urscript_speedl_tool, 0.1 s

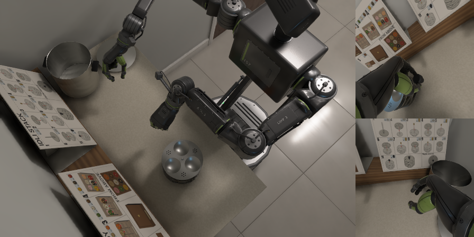R -217 1159 647, 14 84 -52, -98 2 -21, 25, tips 15 27 124, 23 66 125, 6 67 125, -10 40 66, -21 39 59. L -39 1183 457, 2 100 5, 70 -5 71, 15, tips 15 -25 124, 15 -65 126, 7 -45 63, -10 -43 56, -22 -42 51. Base. Camera 1349, 2 93 37, 100 -2 0

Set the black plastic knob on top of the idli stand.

speedl(in_tool([0.000, 0.000, 0.000, 0.00, 0.00, 0.00]), a=5) # right
rq_move(189) # right
set_thumb([0.000, 0.000, 0.000]) # right
set_index([0.000, 0.000, 0.000]) # right
set_middle([0.000, 0.000, 0.000]) # right
set_ring([0.000, 0.000, 0.000]) # right
set_little([0.000, 0.000, 0.000]) # right
speedl(in_tool([-0.145, -0.067, -0.102, -0.05, 0.14, -1.55]), a=5) # left
rq_move(255) # left
set_thumb([0.001, -0.029, -0.010]) # left
set_index([0.006, 0.029, -0.011]) # left
set_middle([0.000, 0.000, 0.000]) # left
set_ring([0.000, 0.000, 0.000]) # left
set_little([0.000, 0.000, 0.000]) # left
set_base([0.000, 0.000, 0.00])
